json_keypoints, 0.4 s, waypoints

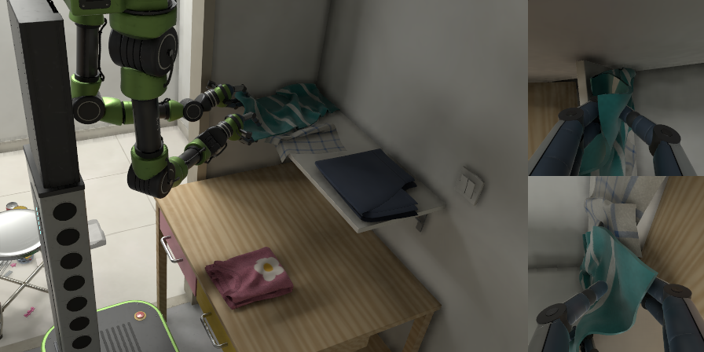R 573 85 1097, 90 23 -38, -32 -27 -91, 21, tips 0 -19 145, 12 18 147, -12 20 146. L 600 238 1142, 92 24 -32, 36 -18 91, 0, tips 0 8 146, 12 -5 148, -12 -4 147. Base. Camera -280 -1381 2104, 43 69 -58, 88 -46 10
{"right": {"points": [465.2, 57.3, 1142.9, 579.3, 90.3, 1116.0, 566.3, 79.0, 1078.5], "thumb": [0.0, -19.1, 145.0], "index": [11.5, 18.4, 146.7], "middle": [-11.5, 20.0, 146.4]}, "left": {"points": [489.5, 209.3, 1179.8, 603.2, 236.4, 1150.7, 595.9, 240.0, 1132.4], "thumb": [0.0, 7.7, 146.1], "index": [11.5, -5.1, 147.7], "middle": [-11.5, -4.2, 146.8]}, "base": [0.0, 0.0, 0.000]}

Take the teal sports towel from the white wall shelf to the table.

{"right": {"points": [462.7, 54.6, 1140.8, 574.5, 85.8, 1107.4, 565.7, 78.2, 1082.3], "thumb": [0.0, -11.9, 145.5], "index": [11.5, 11.0, 146.7], "middle": [-11.5, 12.8, 146.4]}, "left": {"points": [489.6, 209.3, 1179.8, 603.2, 236.4, 1150.7, 595.9, 240.0, 1132.4], "thumb": [0.0, -18.8, 129.7], "index": [11.5, 17.2, 135.3], "middle": [-11.5, 15.7, 136.2]}}
